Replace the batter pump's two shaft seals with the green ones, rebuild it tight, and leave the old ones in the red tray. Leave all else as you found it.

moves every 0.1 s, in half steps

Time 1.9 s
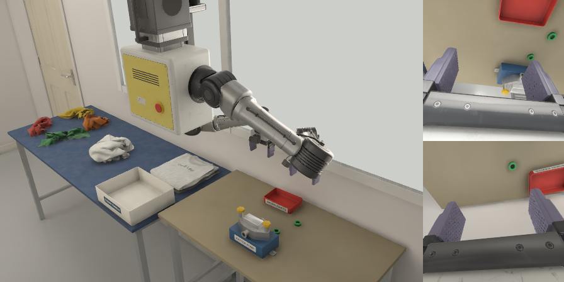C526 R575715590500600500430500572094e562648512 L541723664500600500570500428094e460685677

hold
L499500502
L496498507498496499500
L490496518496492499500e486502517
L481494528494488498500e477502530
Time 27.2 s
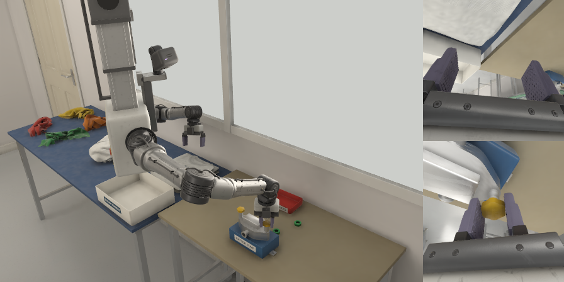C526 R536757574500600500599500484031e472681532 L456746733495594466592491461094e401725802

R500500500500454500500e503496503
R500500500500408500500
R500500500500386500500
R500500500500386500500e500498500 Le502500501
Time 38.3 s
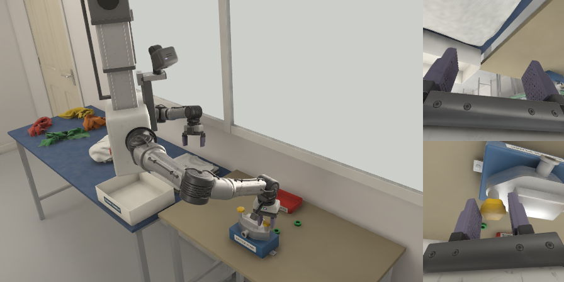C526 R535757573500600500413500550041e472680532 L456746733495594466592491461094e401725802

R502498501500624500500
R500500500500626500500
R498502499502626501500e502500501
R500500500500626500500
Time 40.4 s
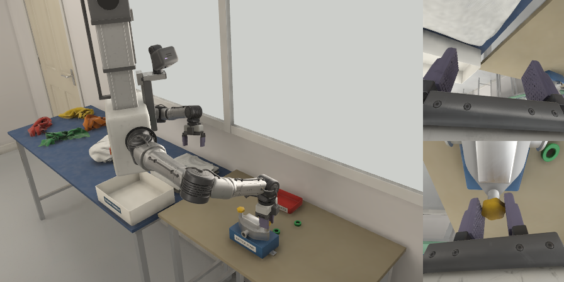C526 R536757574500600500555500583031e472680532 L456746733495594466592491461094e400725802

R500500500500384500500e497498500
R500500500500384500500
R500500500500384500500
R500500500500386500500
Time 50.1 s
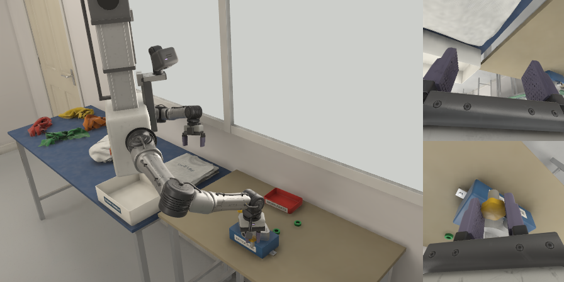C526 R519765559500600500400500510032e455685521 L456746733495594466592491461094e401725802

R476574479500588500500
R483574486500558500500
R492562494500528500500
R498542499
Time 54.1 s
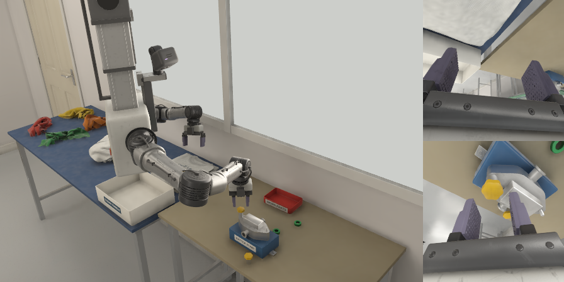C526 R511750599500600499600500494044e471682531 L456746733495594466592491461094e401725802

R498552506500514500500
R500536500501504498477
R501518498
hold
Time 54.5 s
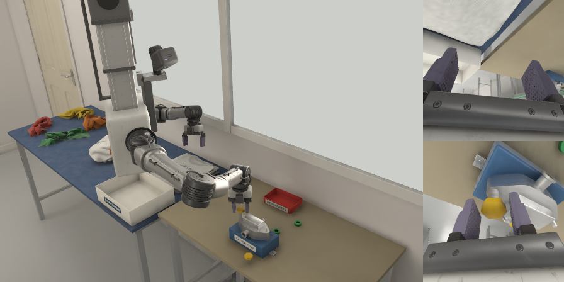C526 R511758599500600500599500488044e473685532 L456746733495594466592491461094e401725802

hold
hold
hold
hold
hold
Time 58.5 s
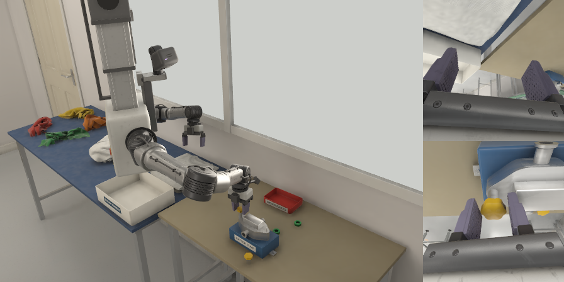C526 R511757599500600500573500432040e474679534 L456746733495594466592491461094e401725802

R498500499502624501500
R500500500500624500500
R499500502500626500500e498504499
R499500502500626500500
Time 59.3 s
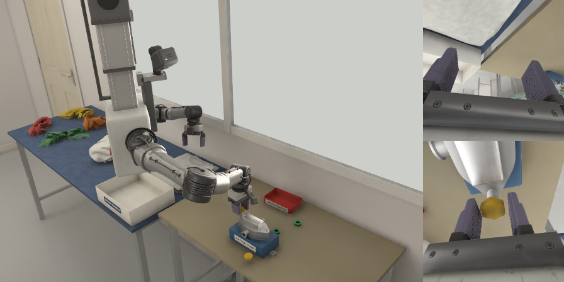C526 R511757599500600500418500442040e474681533 L456746733495594466592491461094e401725802

R500500500500626500500
R500500500500624500500e502500504
R500500500500624500500
R500500500500626500500
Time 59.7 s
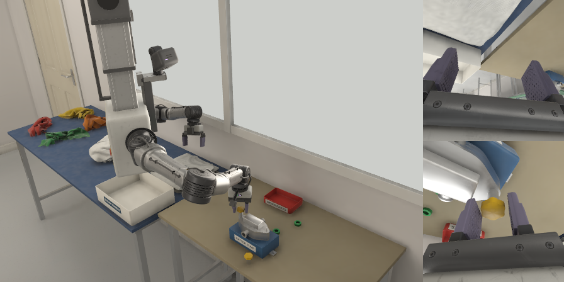C526 R511757599500600500401500516040e474681533 L456746733495594466592491461094e401725802

R498500499500626500500
R500500500500626500500e500502500
R500500500500626500500
R502500501500626500500
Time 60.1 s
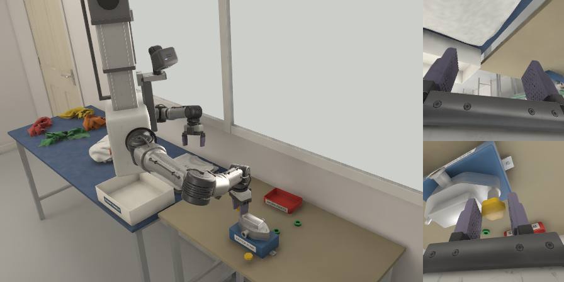C526 R511757599500600500460500592040e473682533 L456746733495594466592491461094e401725802

R500502500500626500500e501504498
R500500500500626500500
R500500500500624500500
R500500500500624500500e500500497
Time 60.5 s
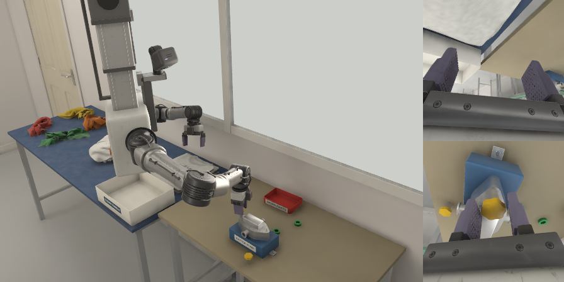C526 R511757599500600500546500589040e473684533 L456746733495594466592491461094e401725802

R500500500500626500500
R500498500501618498480
R500500500500576500500
R498500499500530500500
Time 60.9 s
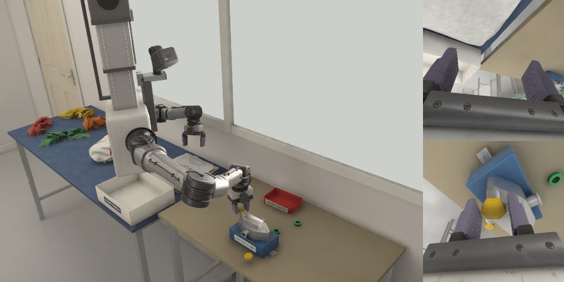C526 R511757599500600500595500532040e473684532 L456746733495594466592491461094e401725802

R500500500500506500500
hold
hold
hold
hold
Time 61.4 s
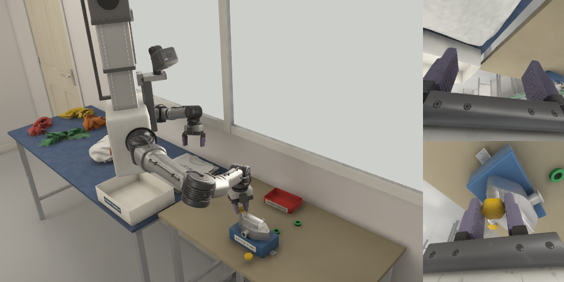C526 R511757599500600500596500530031e473684532 L456746733495594466592491461094e401725802

R500500500500454500500
R500500500500408500500e504492501
R500500500500386500500
R500500500500384500500
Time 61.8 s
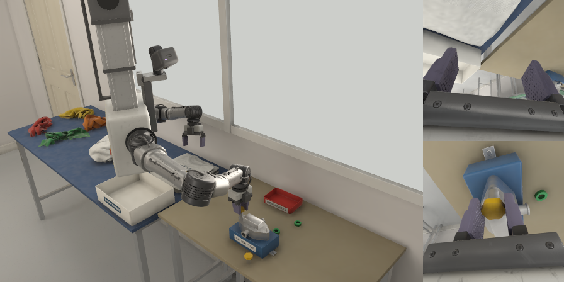C526 R511757599500600500569500572031e473683533 L456746733495594466592491461094e401725802

R500500500500384500500
R500500500500384500500e503496500
R500500500500384500500
R500500500500384500500
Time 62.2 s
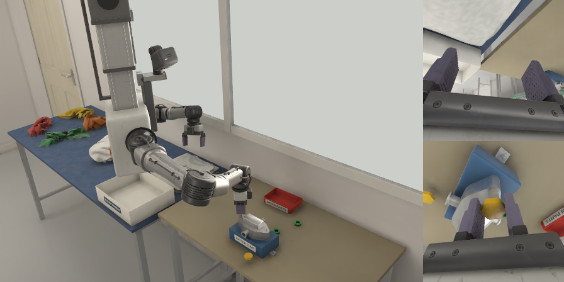C526 R511757599500600500494500600031e473683533 L456746733495594466592491461094e401725802

R500500500500384500500e503494503 Le500502500
R500500500500384500500
R500500500500384500500
R500500500500384500500e503496505
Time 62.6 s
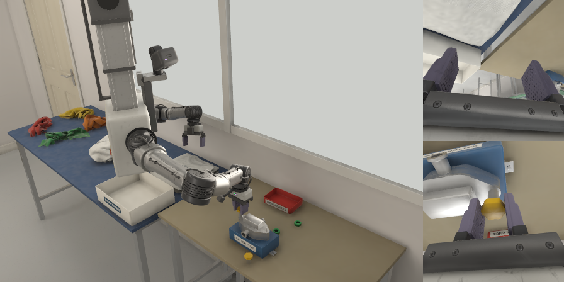C526 R511757599500600500423500564031e473682533 L456746733495594466592491461094e401725802

R499500502500384500500
R499500502500384500500
R499500502500384500500
R499500502500384500500e503492503 Le500502500
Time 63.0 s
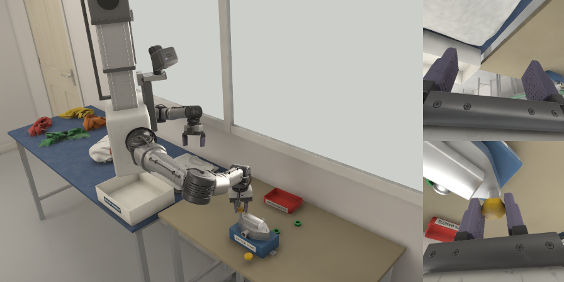C526 R511757599500600500401500487031e474682533 L456746733495594466592491461094e401725802

R499500502500384500500
R499500502500384500500
R499500502500384500500
R499500502500384500500e502492501
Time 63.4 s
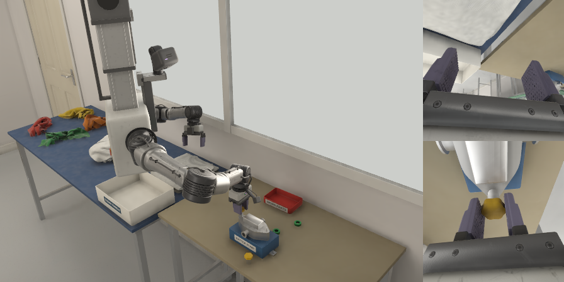C526 R511757599500600500442500419031e474681533 L456746733495594466592491461094e401725802

R499500502500382500500
R499500502500384500500
R499500502500384500500
R499500502500384500500e500496500
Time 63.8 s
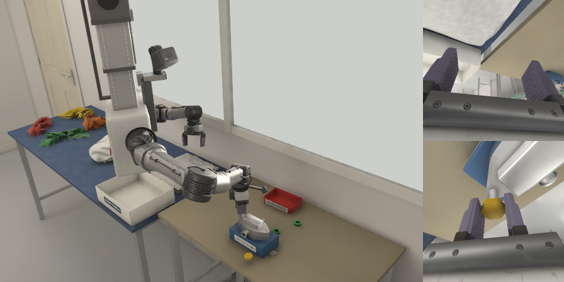C526 R511757599500600500520500402031e474680533 L456746733495594466592491461094e401725802

R497500500500384500500
R497500500500392500510e500492500
R497500500500430500509
R500500500500470500500
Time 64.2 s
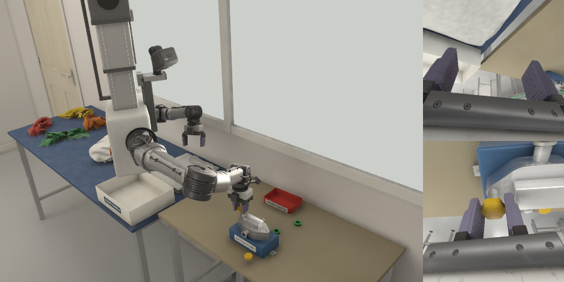C526 R511757599500600500577500436031e475679534 L456746733495594466592491461094e401725802

hold
R500500500
hold
hold
hold
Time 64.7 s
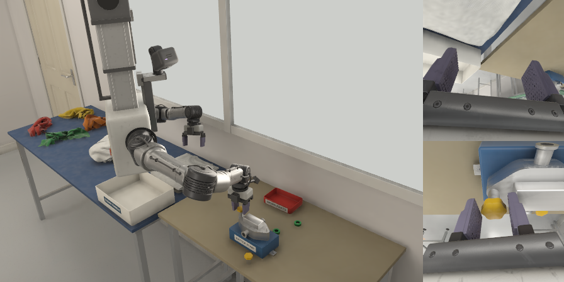C526 R511757599500600500581500441040e475679534 L456746733495594466592491461094e401725802

R500500500500550500500
R500500500500600500500
R498500499500624500500e498500499
R500500500500626500500
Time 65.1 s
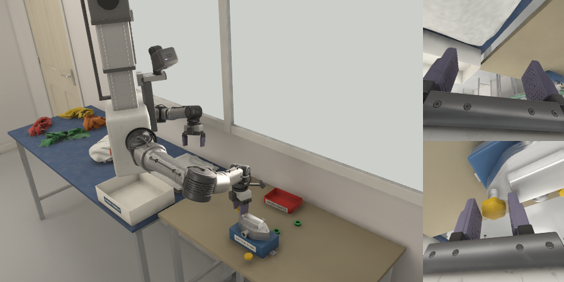C526 R511757599500600500538500407040e474680533 L456746733495594466592491461094e401725802

R500500500500626500500
R500502500500626500500
R500500500500626500500e498500499
R500500500500624500500
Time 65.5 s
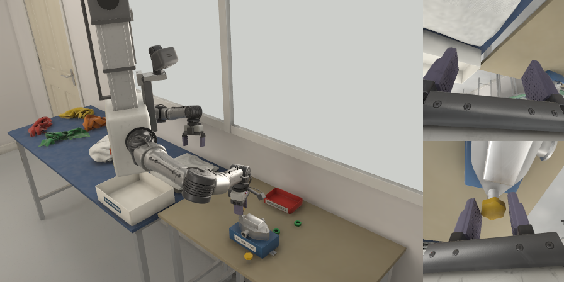C526 R511757599500600500451500413040e474680533 L456746733495594466592491461094e401725802

R500500500500626500500
R500500500500626500500
R500500500500626500500e498500499
R500500500500626500500
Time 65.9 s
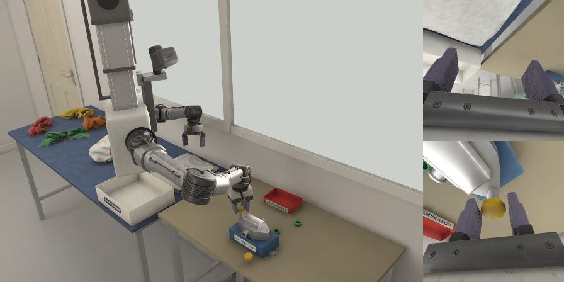C526 R511757599500600500401500483040e474681533 L456746733495594466592491461094e401725802

R500500500500626500500
R500500500500624500500
R500500500500624500500e502500501 Le502500501
R500500500500626500500
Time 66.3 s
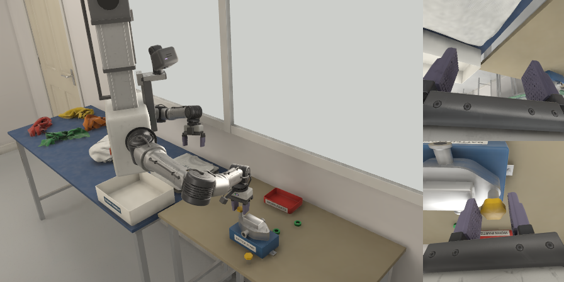C526 R511757599500600500424500565040e473682533 L456746733495594466592491461094e401725802

R500500500500626500500
R500500500500626500500
R500500500500626500500e501502498
R500500500500626500500
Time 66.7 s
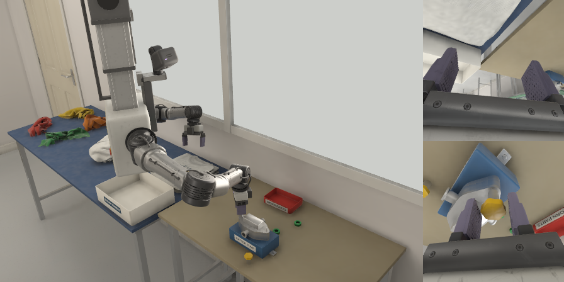C526 R511757599500600500504500600040e473683533 L456746733495594466592491461094e401725802

R500500500500626500500
R500500500500624500500e502504501
R500500500500624500500
R500500500500618500480
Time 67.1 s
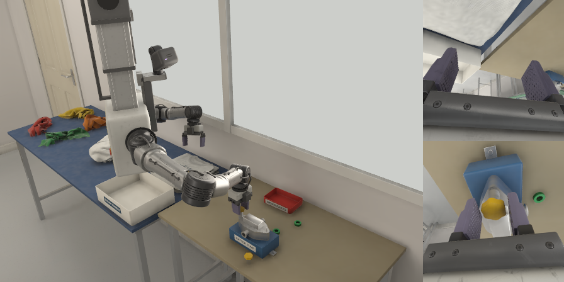C526 R511757599500600500580500561040e473684533 L456746733495594466592491461094e401725802

R500500500500578500500e500498497
R500500500
hold
hold
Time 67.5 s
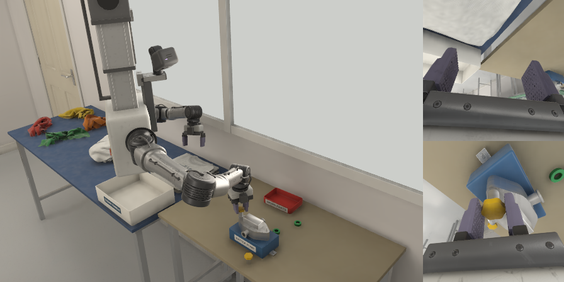C526 R511757599500600500595500530032e473684533 L456746733495594466592491461094e401725802

R500500500500500500500
hold
hold
R500500500500454500500
R500500500500408500500
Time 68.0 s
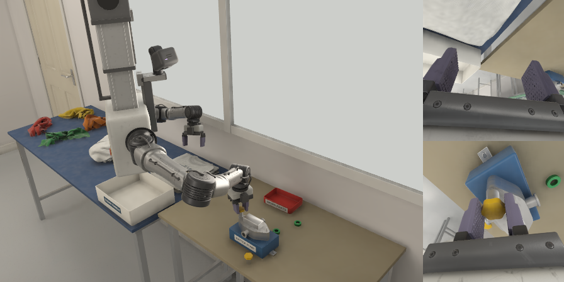C526 R511757599500600500592500540032e473684533 L456746733495594466592491461094e401725802

R500500500500386500500
R500500500500384500500e503494500
R500500500500384500500
R500500500500384500500
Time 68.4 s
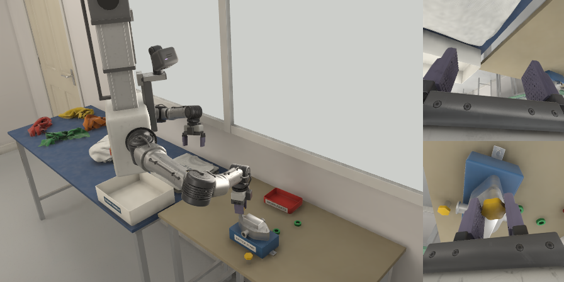C526 R511757599500600500534500594032e473683533 L456746733495594466592491461094e401725802

R500500500500384500500e501496498
R500500500500384500500
R500500500500384500500
R500500500500384500500e502494501 Le502500501
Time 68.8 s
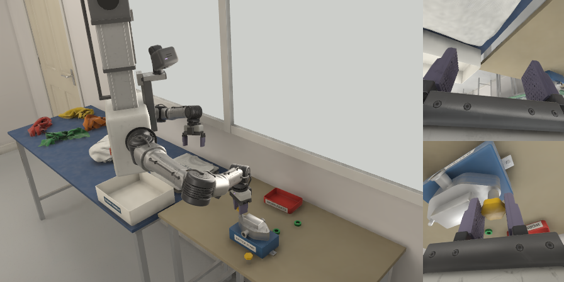C526 R511757599500600500445500584032e473683533 L456746733495594466592491461094e401725802

R500500500500384500500
R500500500500384500500
R499500502500384500500
R499500502500384500500e503492503 Le500500500
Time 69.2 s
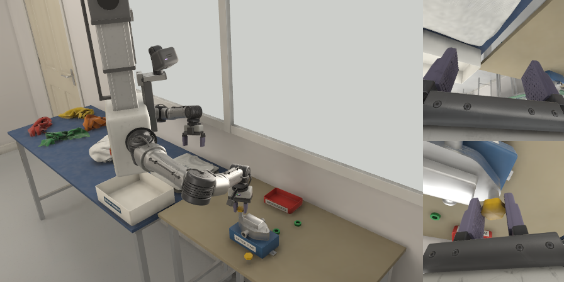C526 R511757599500600500401500517032e473682533 L456746733495594466592491461094e401725803

R499500502500384500500
R499500502500384500500
R499500502500384500500
R499500502500384500500e502492501
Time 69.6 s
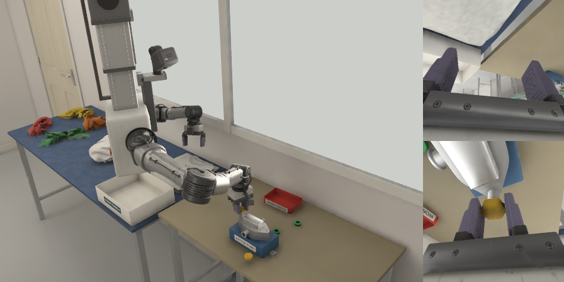C526 R511757599500600500420500439032e474681533 L456746733495594466592491461094e401725803

R499500502500384500500
R499500502500384500500
R499500502500384500500
R499500502500384500500e500496500
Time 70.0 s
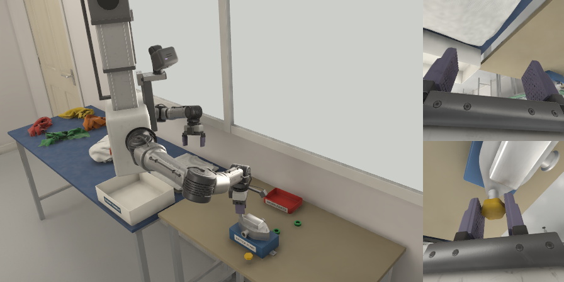C526 R511757599500600500490500400032e474680533 L456746733495594466592491461094e401724803

R497500500500384500500
R497500500500384500500e500494500
R497500500500384500500
R497500500500392500510e502490501
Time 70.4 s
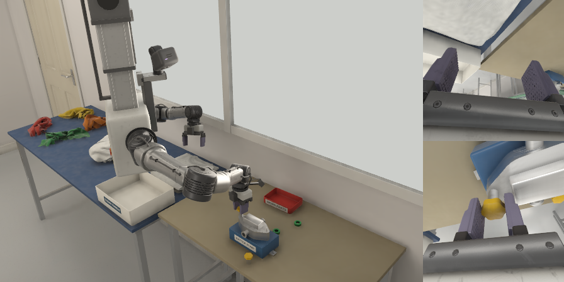C526 R511757599500600500566500425032e474679534 L456746733495594466592491461094e401725803

R498500499500430500508
R498500499500472500500
hold
hold
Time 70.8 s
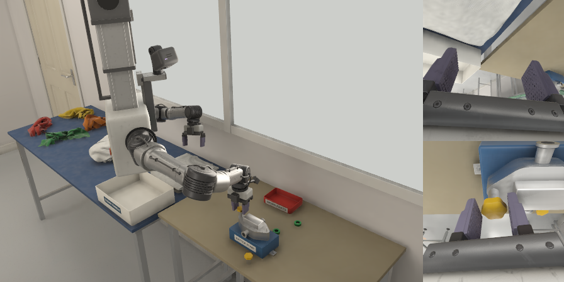C526 R511757599500600500580500440040e474679534 L456746733495594466592491461094e401725803

hold
R502500501500500500500
hold
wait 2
R498500499500550500500
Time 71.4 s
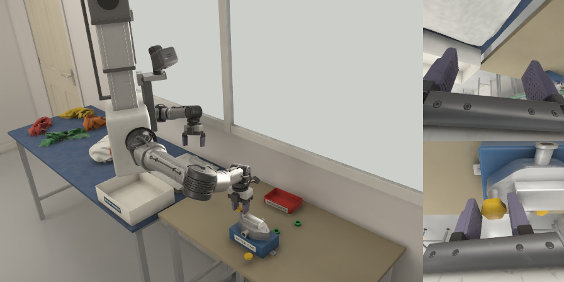C526 R511757599500600500580500440040e475679534 L456746733495594466592491461094e401725803

R500500500500598500500
R500500500500622500500
R500500500500626500500e498502499
R500500500500626500500
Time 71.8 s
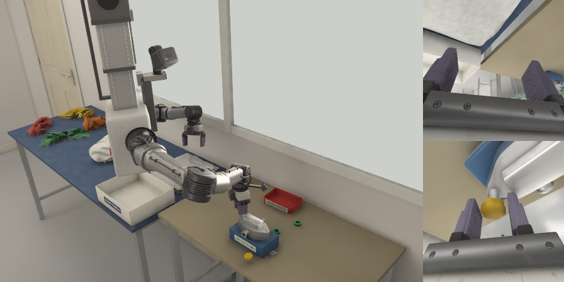C526 R511757599500600500516500401040e474680533 L456746733495594466592491461094e401725803

R500500500500626500500
R500500500500626500500e498502499
R500500500500626500500
R500500500500626500500
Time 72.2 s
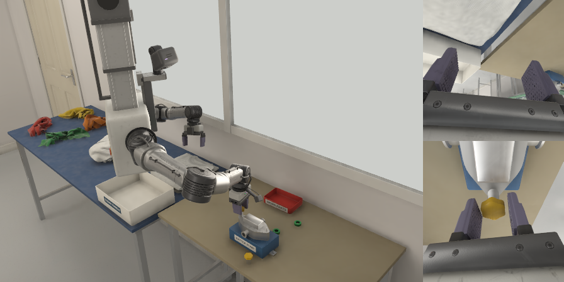C526 R511757599500600500433500425040e474680533 L456746733495594466592491461094e401725803

R500500500500626500500e498500499
R499500502500624500500
R500500500500624500500
R500500500500626500500
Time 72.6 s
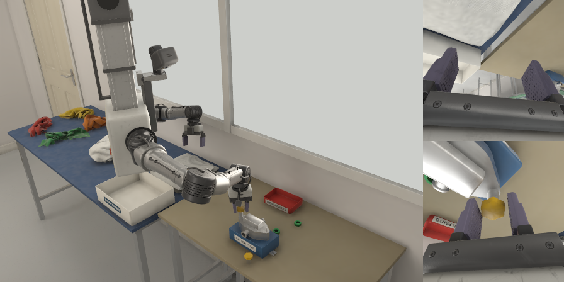C526 R511757599500600500400500493040e474681533 L456746733495594466592491461094e401724803

R500500500500626500500e499502502
R500500500500626500500
R500500500500626500500
R500500500500626500500e498502499
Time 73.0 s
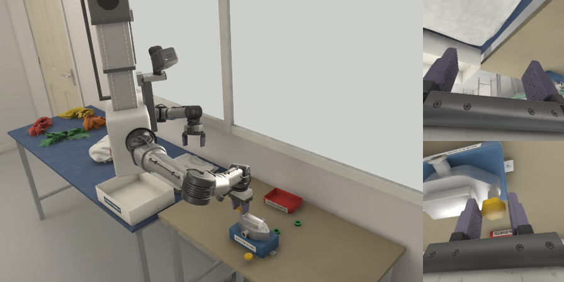C526 R511757599500600500441500581040e473682533 L456746733495594466592491461094e401725803

R500500500500624500500
R500500500500624500500
R500500500502626501500e500504497
R500500500500626500500
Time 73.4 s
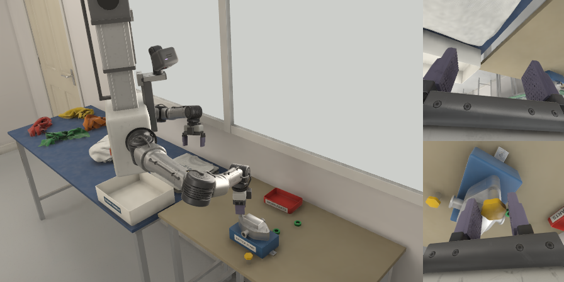C526 R511757599500600500525500597040e473683532 L456746733495594466592491461094e401725803

R501500498500618500481
R500500500500576500500
hold
R500500500500504500500
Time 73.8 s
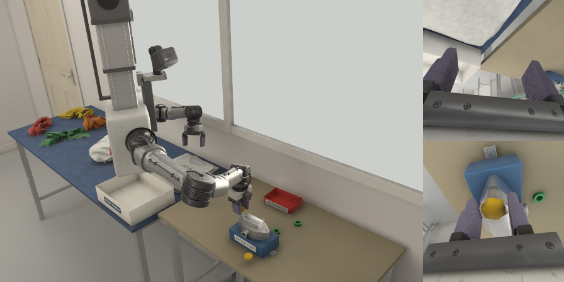C526 R511757599500600500573500568040e473684532 L456746733495594466592491461094e401725803

hold
hold
hold
hold
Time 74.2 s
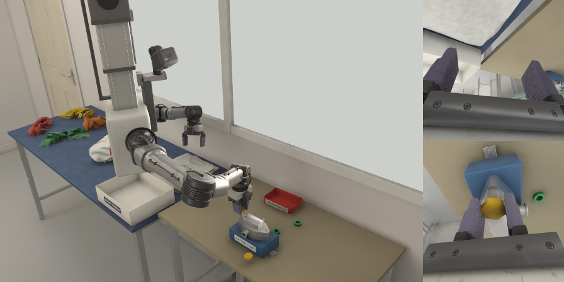C526 R511757599500600500573500569031e473684532 L456746733495594466592491461094e401725803

hold
hold
R500500500500452500500e504492501
R500500500500402500500
R500500500500376500500
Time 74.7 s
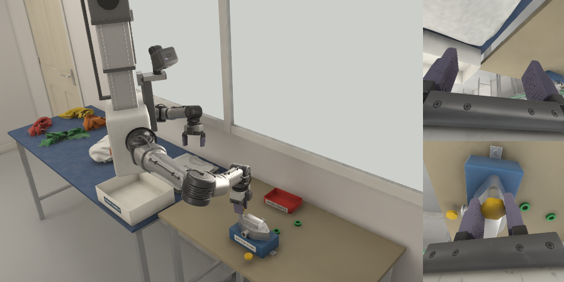C526 R511757599500600500547500588031e473683533 L456746733495594466592491461094e401725803

R500500500500374500500e501496498
R500500500500374500500
R500500500500374500500
R500500500500376500500e502494501 Le502500501
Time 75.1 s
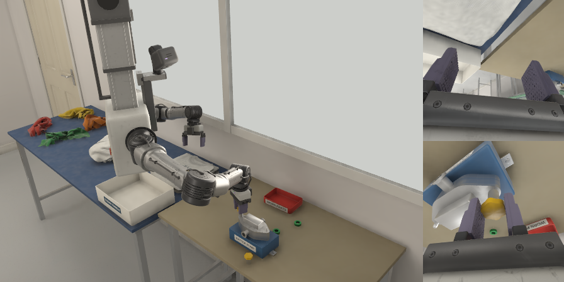C526 R511757599500600500451500587031e473683533 L456746733495594466592491461094e401724803

R500500500500376500500 Le501508498
R500500500500374500500
R499500502500374500500
R499500502500374500500e500494500
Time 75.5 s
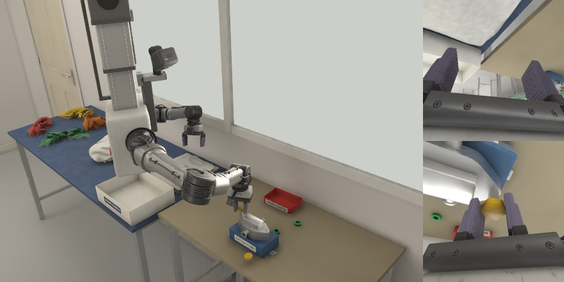C526 R511757599500600500402500518031e473682533 L456746733495594466592491461094e401725802

R499500502500374500500
R499500502500374500500
R499500502500374500500e500492500
R499500502500374500500
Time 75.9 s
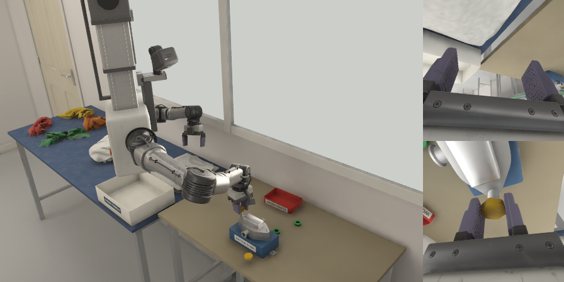C526 R511757599500600500425500434031e474681533 L456746733495594466592491461094e401725802

R499500502500374500500
R499500502500374500500
R499500502500374500500e502492501
R499500502500376500500
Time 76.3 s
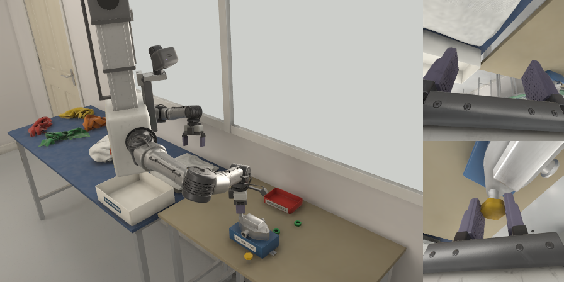C526 R511757599500600500504500400031e474680533 L456746733495594466592491461094e401725802

R499500502500376500500
R498500499500374500500
R498500499500382500510e502492504
R500500500500424500509
